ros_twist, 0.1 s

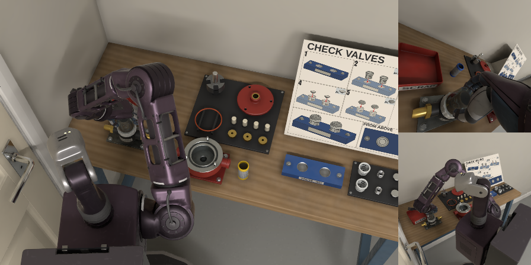R 423 -2 93, -1 0 -100, 51 -86 0, 39, tips 12 15 104, 18 68 105, 3 67 105, -11 65 102, -23 66 92. Base. Camera -413 -265 1425, 51 3 -86, -2 -100 -4

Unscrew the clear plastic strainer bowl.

twist: {linear: {x: -0.010, y: -0.008, z: 0.003}, angular: {x: 0.01, y: 0.00, z: 1.96}}
gripper: {position: 0.024}
thumb: {thumb_x: 0.000, thumb_y: 0.000, thumb_z: 0.000}
index: {index_x: 0.000, index_y: 0.000, index_z: 0.000}
middle: {middle_x: 0.000, middle_y: 0.000, middle_z: 0.000}
ring: {ring_x: 0.000, ring_y: -0.018, ring_z: 0.000}
little: {little_x: 0.000, little_y: -0.019, little_z: -0.001}
cmd_vel: {linear: {x: 0.000, y: 0.000}, angular: {z: 0.00}}
